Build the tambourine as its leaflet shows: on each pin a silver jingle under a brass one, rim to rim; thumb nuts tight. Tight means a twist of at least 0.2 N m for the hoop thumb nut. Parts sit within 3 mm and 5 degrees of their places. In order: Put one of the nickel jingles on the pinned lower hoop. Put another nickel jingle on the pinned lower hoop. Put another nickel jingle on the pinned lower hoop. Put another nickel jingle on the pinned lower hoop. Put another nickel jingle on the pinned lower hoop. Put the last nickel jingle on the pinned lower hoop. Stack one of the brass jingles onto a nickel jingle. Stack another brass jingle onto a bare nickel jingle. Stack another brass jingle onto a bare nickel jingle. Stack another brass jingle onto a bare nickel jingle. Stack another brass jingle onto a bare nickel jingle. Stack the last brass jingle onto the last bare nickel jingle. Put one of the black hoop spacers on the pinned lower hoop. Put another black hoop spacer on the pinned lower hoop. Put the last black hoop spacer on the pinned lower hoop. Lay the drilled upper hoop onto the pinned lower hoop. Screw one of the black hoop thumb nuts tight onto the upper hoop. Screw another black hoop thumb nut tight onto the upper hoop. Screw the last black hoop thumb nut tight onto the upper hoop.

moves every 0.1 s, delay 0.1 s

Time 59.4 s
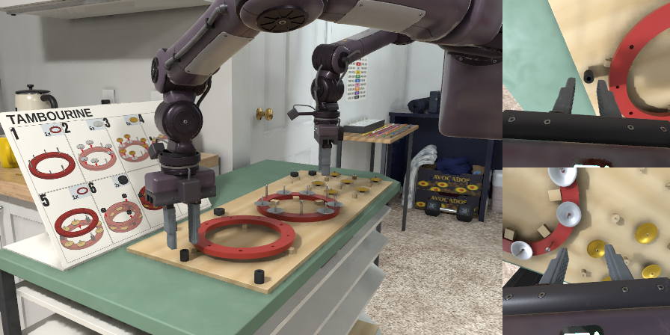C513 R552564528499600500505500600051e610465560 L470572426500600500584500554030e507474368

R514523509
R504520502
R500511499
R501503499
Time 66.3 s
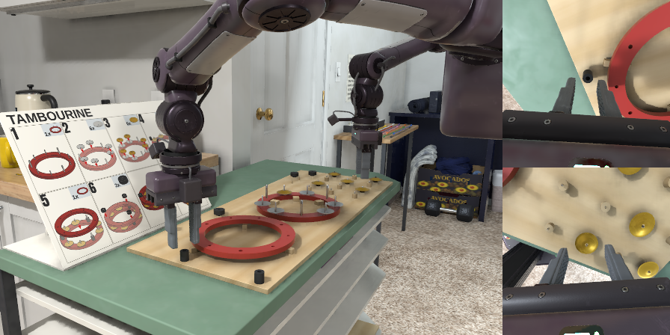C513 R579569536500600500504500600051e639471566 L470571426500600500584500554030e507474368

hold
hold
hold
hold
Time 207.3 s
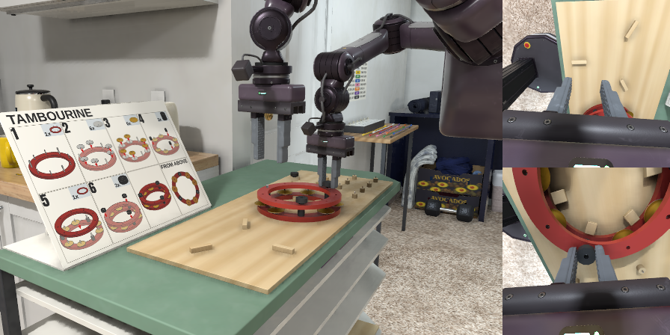C513 R550568511500600500434500575024e600472557 L508536435500600500423500564040e517446364

R501499500500555500500
R501499500500555500500e500507501
R501500500499555501500
R501499500500540500500
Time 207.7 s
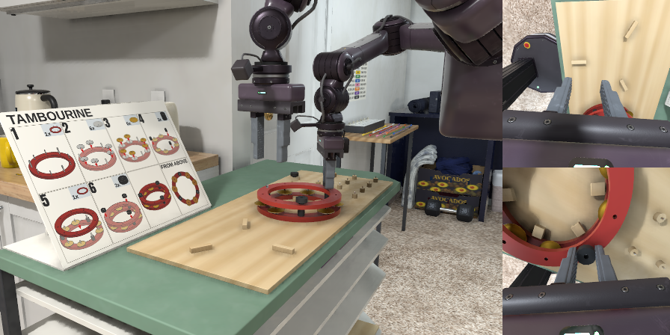C513 R550568511500600500512500599024e600473557 L508536435500600500423500564040e518446364

R501499500500518500500
hold
hold
R501499499500499500515
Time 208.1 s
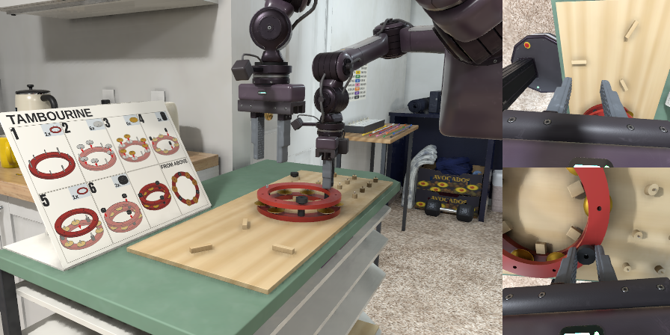C513 R550568511500600500537500593024e601475557 L508536435500600500423500564040e517446364

R501499499500499500511
hold
hold
hold
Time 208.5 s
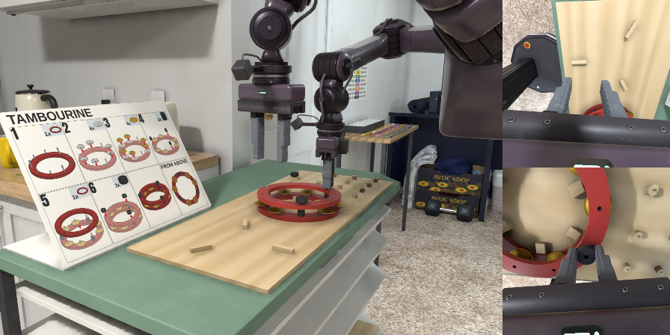C513 R550568511500600500537500593025e600475557 L508536435500600500423500564040e517446364

hold
R502500500500495500500e498496498
R502500500500475500500e499493499
R501499500500455500500
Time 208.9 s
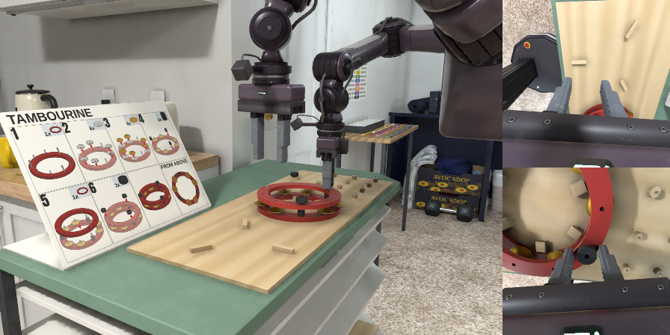C513 R550569510500600500529500596035e600474557 L508536435500600500423500564040e518447364

R501499500500447500500e498490499
R501500500500446500500
R501500500500445500500
R502500500500445500500e498489497
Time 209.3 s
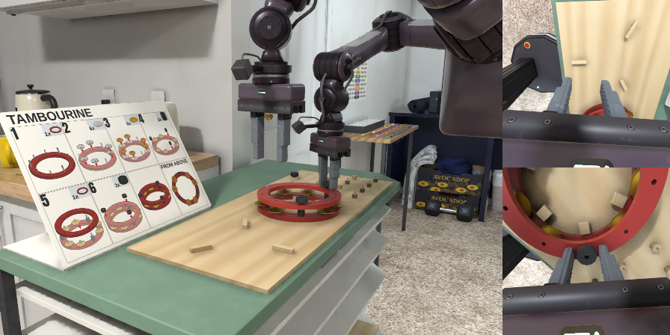C513 R550569510500600500451500587035e599470556 L508536435500600500423500563040e517446364

R501499500500445500500
R501498500500445500500
R501499500500445500500e498488497
R502500500500445500500
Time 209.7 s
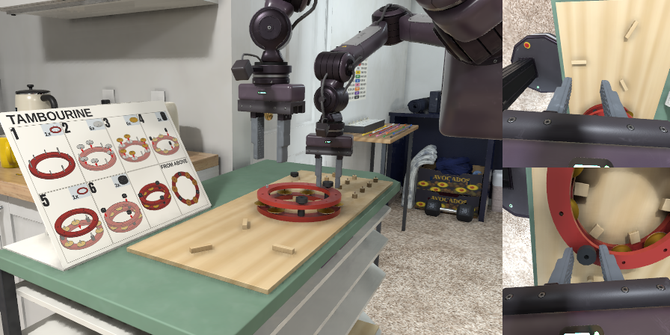C513 R550568510500600500402500522035e598466555 L508536435500600500423500564040e517446364

R501499500500446500500e497488495
R501499500499446500500
R501499500499445500500e497488494
R502500500500445501500
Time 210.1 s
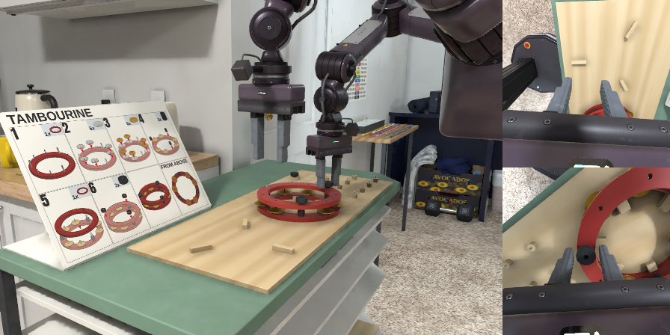C513 R550568510501600500418500442035e597460553 L508536435500600500423500564040e517446364

R501499500500445501500
R501499500500446500500e495488492
R501499500500446500500e497495496
R501500500500445500500
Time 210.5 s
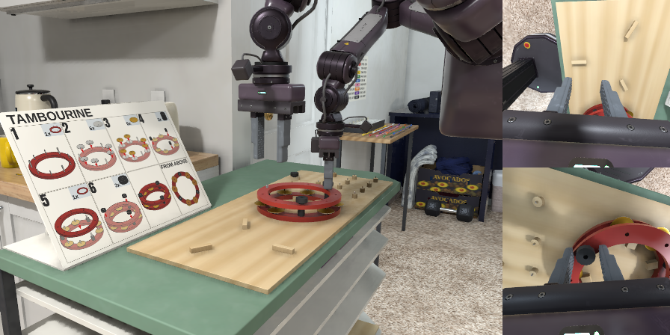C513 R550568511500600500488500401035e596455550 L508536435500600500423500564040e517446364

R501500500500445500500e499501500
R501499500500445501500
R502500501500446500500e500502501
R502499500500445500500
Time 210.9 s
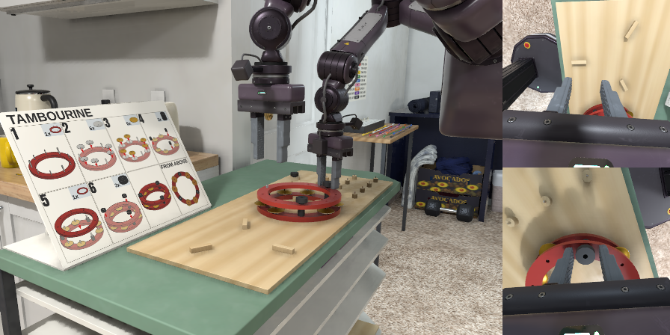C513 R550568511500600500566500425035e595454549 L508536435500600500423500564040e517446364

R501500500500445500500e499500499
R501499500500445500500e500502501
R501499500500446500500
R501500500500451500500
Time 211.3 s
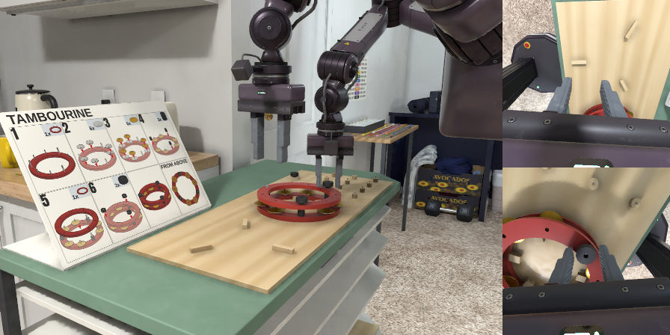C513 R550568510500600500600500499035e596454549 L508536435500600500423500564040e517446364

R502500500500471500500
R502499500500490500500
hold
R501499500500500500481
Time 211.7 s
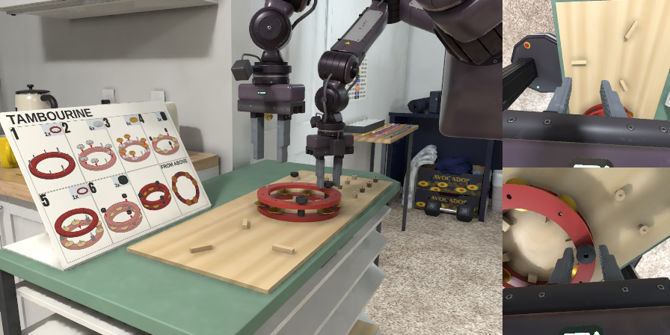C513 R550568510500600500593500536035e595452548 L508536435500600500423500564040e517446364

hold
hold
hold
hold
hold
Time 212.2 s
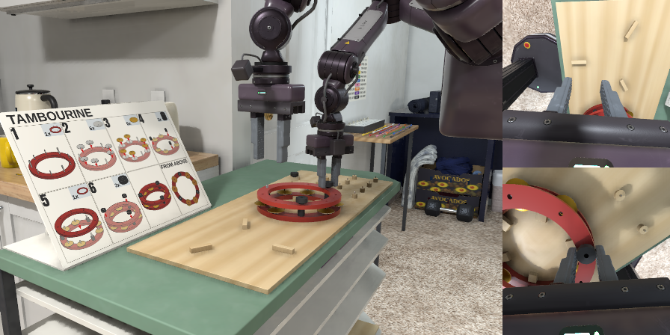C513 R550568510500600500594500535025e595452547 L508536435500600500423500564040e517446364

R501500500500505500500
R501500500500525500500
R501500500499543500500
R501500500499551500500
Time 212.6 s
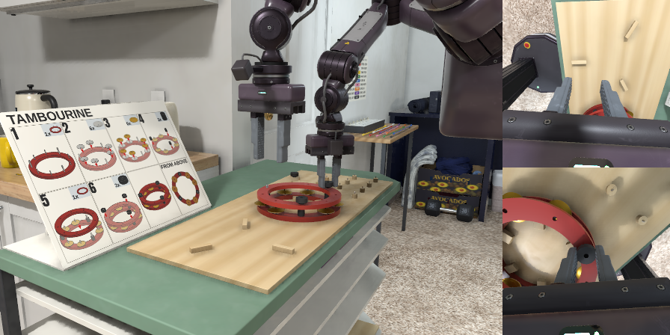C513 R550568510500600500599500510025e595453548 L508536435500600500423500564040e517446364

R502500500500552500500
R502500500500552500500e501511505
R502500500500552500500
R502500500500552500500
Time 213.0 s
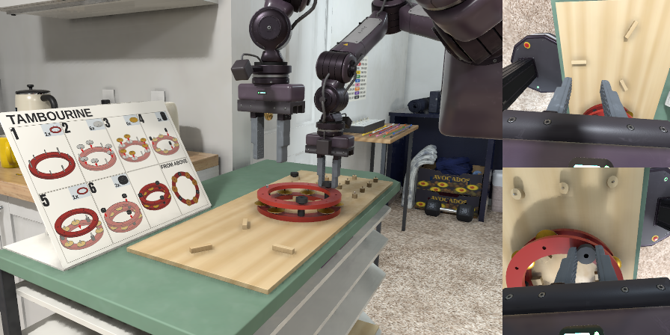C513 R549568510500600500577500437024e597458552 L508536435500600500423500564040e517446364

R502500500500552500500
R502500500500552500500 L502499500
R502500500500552500500e501510503
R502500500500551500500
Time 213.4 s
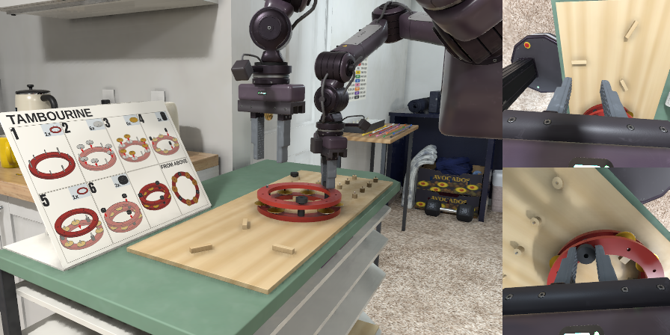C513 R549568511500600500509500400024e598464554 L508536435500600500423500564040e517446364

R502500500500552500500
R502500500500552500500
R502500500500552500500e501508502
R502500500500552500500
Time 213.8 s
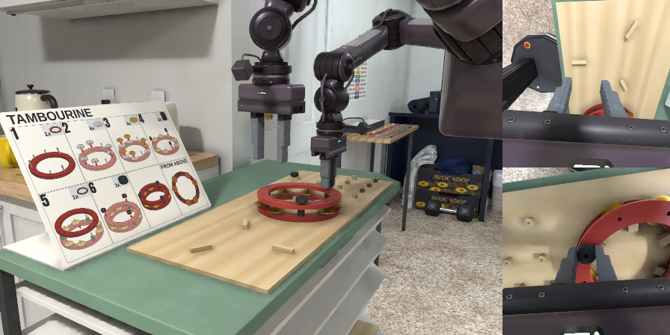C513 R550568511500600500435500424024e599469556 L508536435500600500423500564040e517446364

R502500499500552500500
R502500499500552500500
R501500499499552500500e499500499
R501500499499552500500
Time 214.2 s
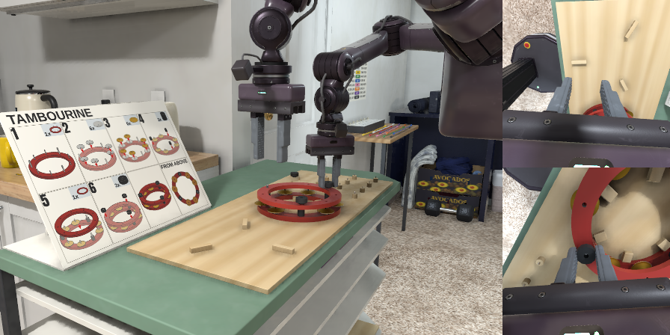C513 R550568511500600500400500493024e600473557 L508536435500600500423500564040e518446364

R501500499500552500500e499503500
R501500499500552500500e498498499
R501500500500552500500e498497499
R501500500500552500500
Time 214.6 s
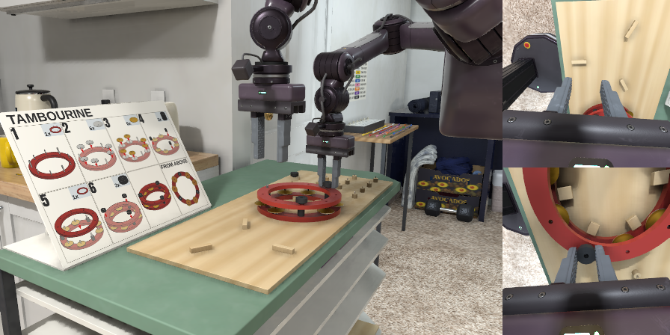C513 R550568511500600500425500566024e600472557 L508536435500600500423500564040e518446364

R500500500500552500500e499500500
R500500500500552500500e498495498
R500500500500552500500
R500500500500552500500
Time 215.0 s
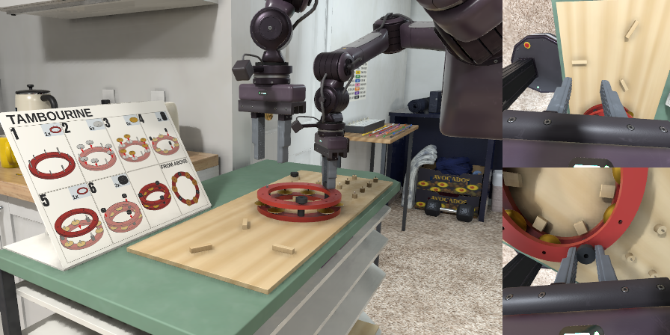C513 R550568510500600500495500600024e600471557 L508536435500600500423500564040e517446364

R500500500500547500500
R501500500500528500500e499502500
hold
hold
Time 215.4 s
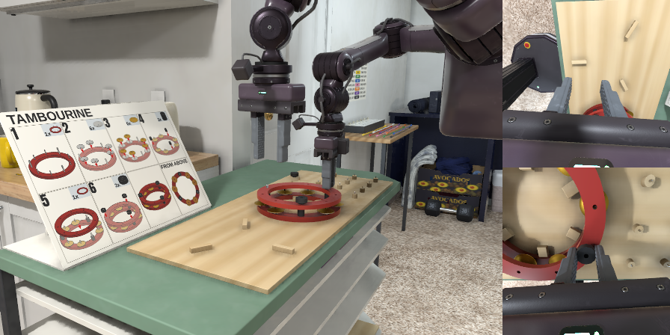C513 R550568510500600500547500588024e600475557 L508535435500600500423500563040e517446364

hold
R501500500500500500515
R501500500500500500511
hold
hold
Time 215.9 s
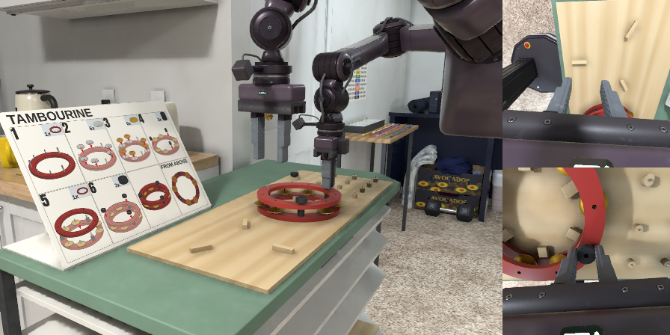C513 R550568510500600500547500588030e600474557 L508536435500600500423500564040e517446364

hold
hold
R501499500500495501500
R501499500500474501500
R501499500500454500500
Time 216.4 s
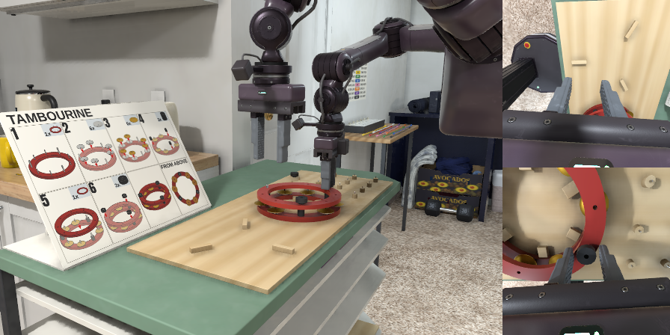C513 R550569510500600500544500590035e601474557 L508536435500600500423500564040e517446364

R501499500500447500500
R501500500500446500500e496489496
R502500500500445500500
R501499500500445501500
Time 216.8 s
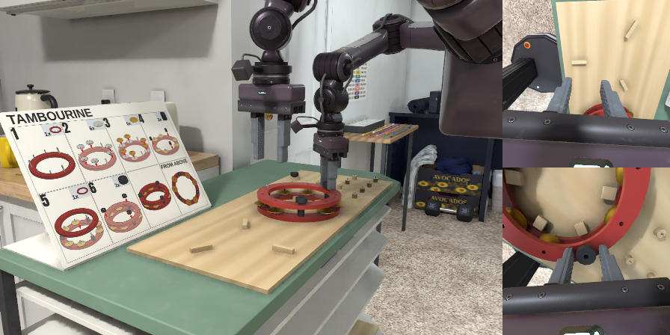C513 R550569510500600500471500596035e600471556 L508536435500600500423500564040e517446364

R501499500500445501500e496488495
R502499500500445500500
R501499500501446500500
R501500500500446500500
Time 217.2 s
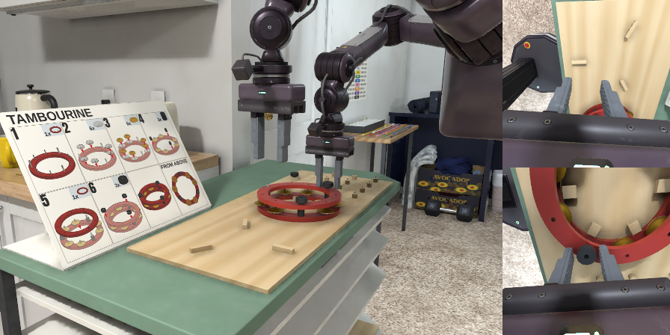C513 R550569511500600500409500542035e599466555 L508536435500600500423500564040e518446364

R501500500500445500500e496488495
R501499500500445501500
R501499500500445501500
R502499500500445500500e496487493
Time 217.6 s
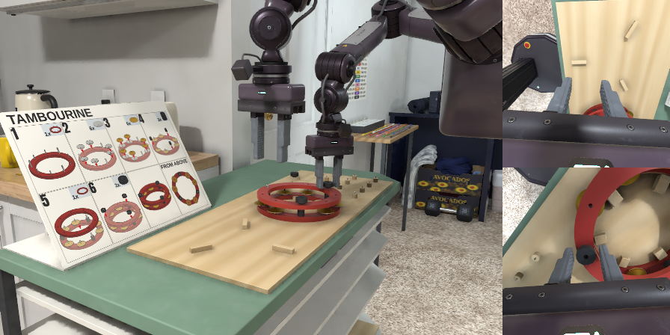C513 R549569510500600500408500461035e597461553 L508536435500600500423500564040e517446364

R502499500500446500500
R501499500500446500500
R501500500500445500500
R501500500500445500500e498497497
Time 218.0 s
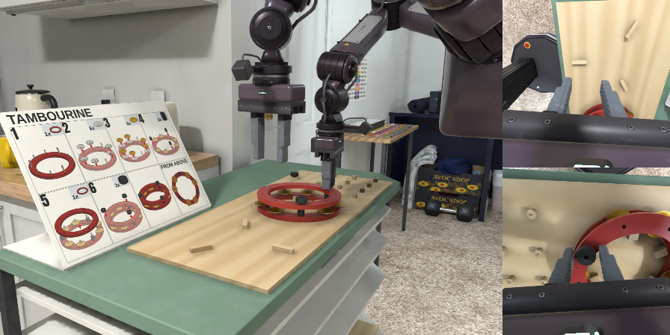C513 R550569510500600500467500406035e596456550 L508536435500600500423500564040e517446364

R501499500500446500500
R501499501500446500500e500502501
R501499500499445500500
R502500500499445500500e500503501
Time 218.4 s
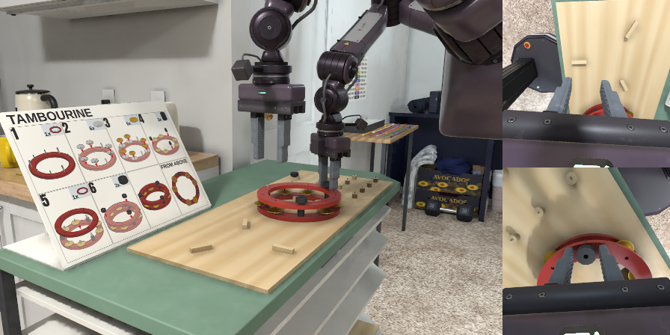C513 R550568510500600501548500412035e595454549 L508536435500600500423500564040e517446364

R501500500500445501500e500503501
R501500500500445500500e499504501
R501499500500445500500
R502499500500451500500
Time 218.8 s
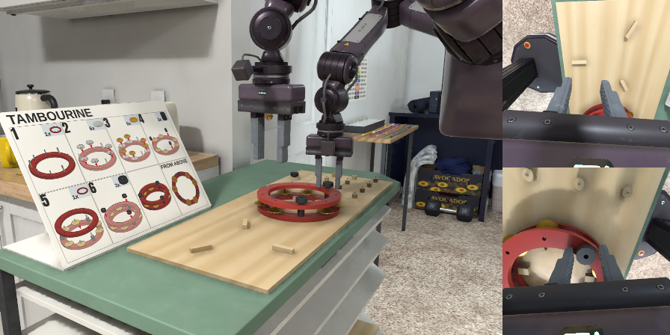C513 R550569510500600500597500478035e595455549 L508536435500600500423500564040e517446364

R501499500500471500500
hold
hold
R502500501500500500481
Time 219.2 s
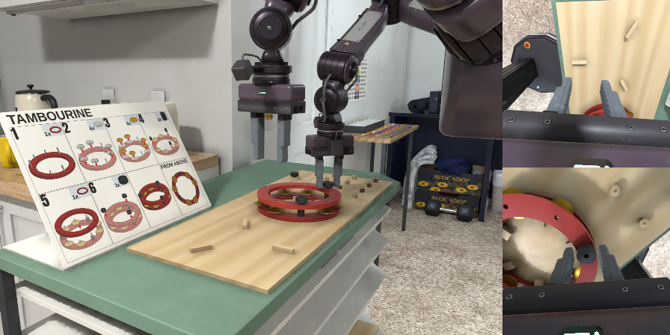C513 R550569510500600500597500524035e595452548 L508536435500600500423500564040e517446364

hold
hold
hold
hold
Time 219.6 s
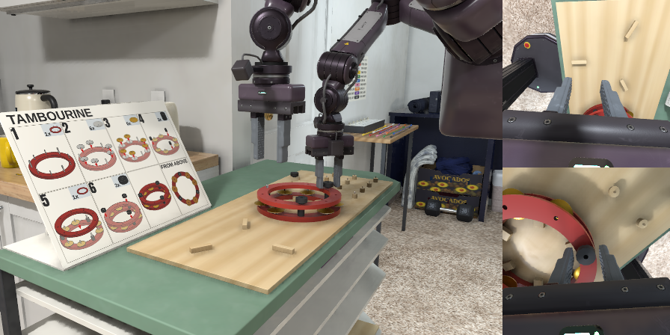C513 R550569511500600500597500524035e595453548 L508536435500600500423500564040e517446364

hold
R501499500
hold
R501499500500506501500
R501499500500526501500
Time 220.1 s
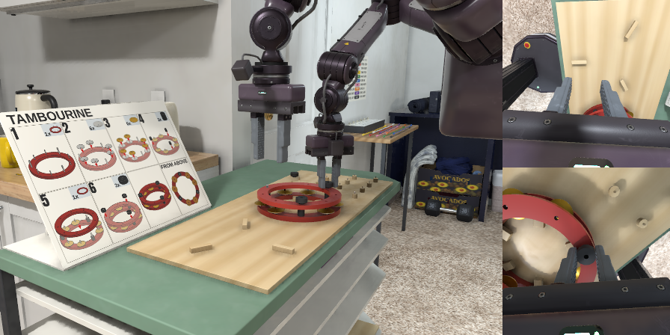C513 R550569511500600500597500524025e595453548 L508536435500600500423500564040e517446364

R501499500500545500500
R501499500500553500500
R501499500500554500500e502512506
R501499500500555500500
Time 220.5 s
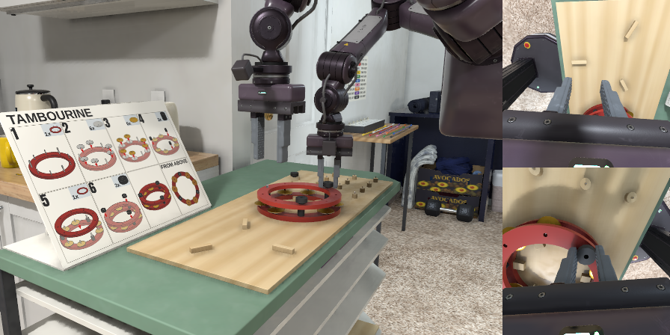C513 R550569511500600500594500467025e596457551 L508536435500600500423500564040e517446364

R501499500500555500500
R501500500500555501500
R501500499500555500500e502512505
R501499499500555500500
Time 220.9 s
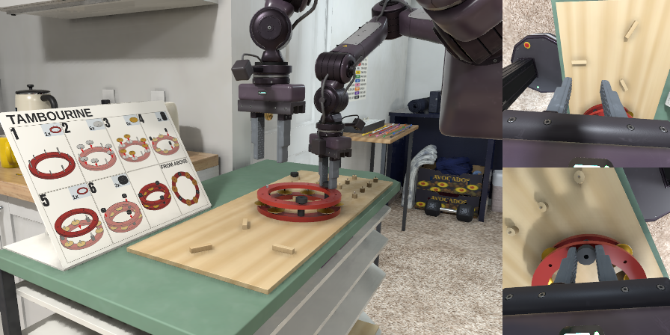C513 R550569511500600500539500408025e598463554 L508536435500600500423500564040e517446364

R501499500500554500500
R501500500500555500500e502508503
R501500500500555500500
R501499500500555500500
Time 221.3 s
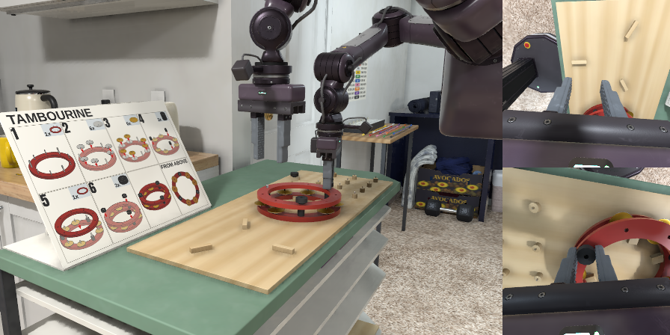C513 R550569511500600500458500409025e599467555 L508536435500600500423500564040e517446364

R501499500500555500500
R501499500500555500500
R501499500500555500500e500508501
R501499499500554500500e497497498
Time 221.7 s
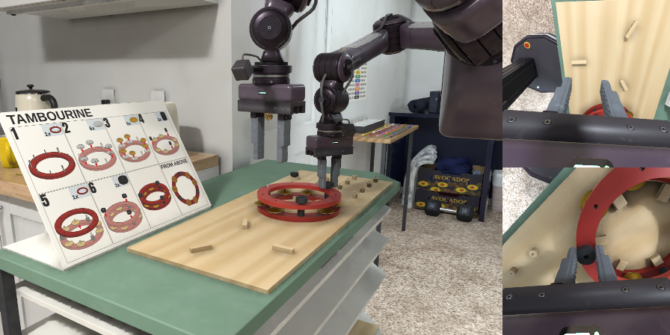C513 R550569511500600500404500471024e600473557 L508536435500600500423500564040e518446364

R502500499500554500500
R502499499500555500500e500503500
R501499500500555500500e498497498
R501499500500555500500
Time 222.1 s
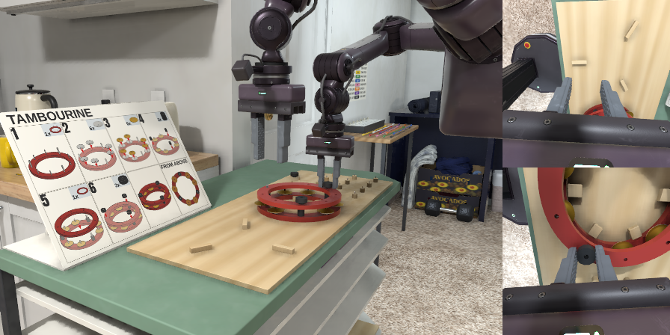C513 R550569510500600500414500552024e600473557 L508536435500600500423500564040e517446364

R501499500500555500500e499504500
R501500500500555500500e498497499
R501500500500555500500e499497500
R501499500500555500500
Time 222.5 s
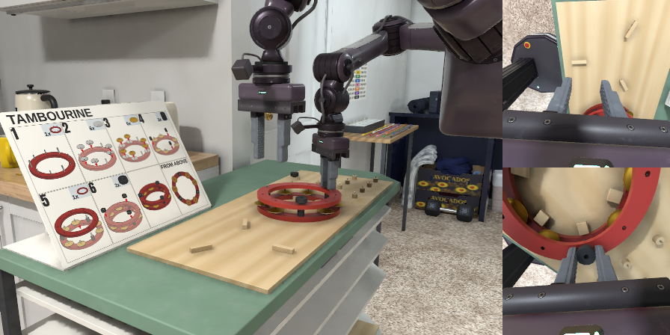C513 R550569510500600500481500598024e600472557 L508536435500600500423500564040e517446364

R501499500500550500500
R501499500500529500500
R501499500500509500500
hold
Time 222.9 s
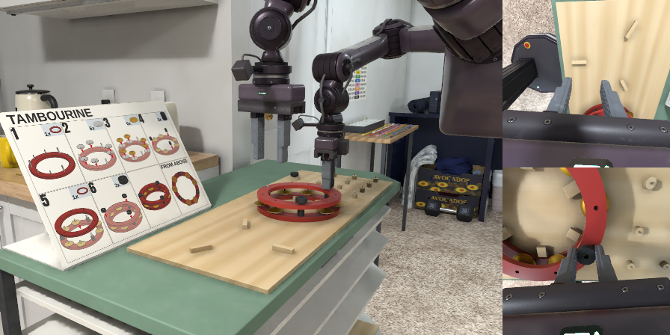C513 R550569511500600500546500589024e600475557 L508536435500600500423500564040e517446364

hold
R501499500500500500514
R501499500500500500510
hold
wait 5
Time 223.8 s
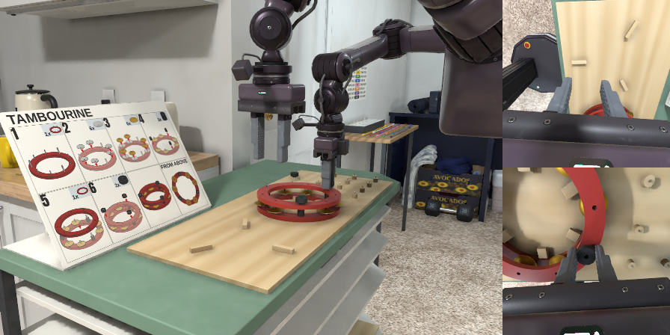C513 R550569511500600500547500588024e600475557 L508536435500600500423500564040e517446364

hold
R502500500
R502500500500495500500
R502500500500475500500e498493498
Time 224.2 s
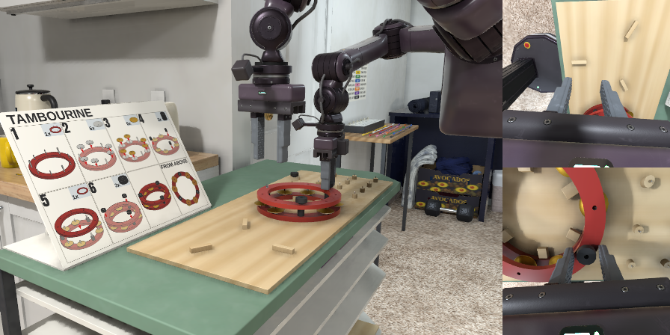C513 R550569511500600500546500589034e600475557 L508536435500600500423500564040e517446364

R501499500500455500500
R501499500500446500500
R501499500500445500500e497488497
R501499500500445500500
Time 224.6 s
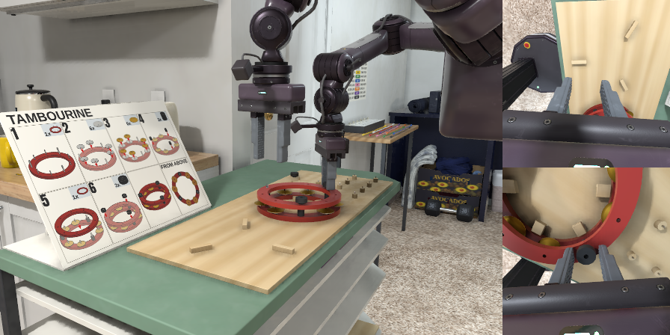C513 R550569511500600500481500598034e600472557 L508536435500600500423500564040e518447364

R501499500500445500500
R502500500500445500500e497491497
R501500500500445500500
R501499500500446500500e496488495
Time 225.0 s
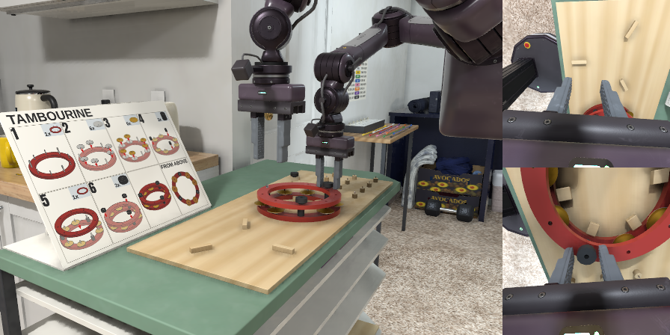C513 R550569511500600500414500551034e599467555 L508536435500600500423500564040e517446364

R501500500500446500500
R501499500500445501500e497489495
R502499500499445500500
R502499500500445500500e496487493
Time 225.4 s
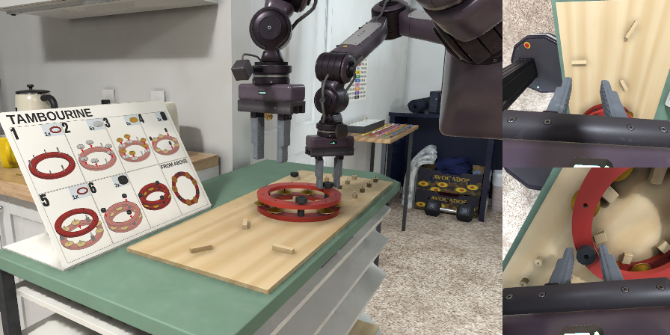C513 R550569511500600500404500471034e597462553 L508536435500600500423500564040e517446364

R501500500500445500500
R501499499500445500500
R501499500500446501500
R501499500500446500500e498495497
